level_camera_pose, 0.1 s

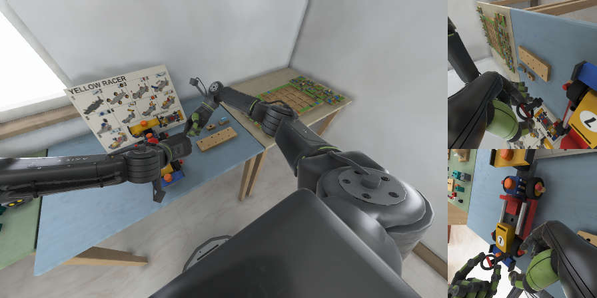R -146 441 417, -22 18 -96, -66 70 28, 26, tips 15 19 124, 15 75 125, 6 44 74, -10 40 66, -21 39 60. L -176 420 347, -47 54 70, -88 -23 -42, 18, tips 15 -24 124, 15 -70 125, 6 -45 63, -10 -42 56, -22 -42 51. Base. Camera 589, 0 78 62, 100 0 0
R464610354478518404434570528026t500500500i500500500m500500500r500500500l500500500 L456605337453554570412477458018t500500500i500500500m500500500r500500500l500500500 B500500500

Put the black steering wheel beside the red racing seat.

L456605337453554570412477458003t501489498i501512498
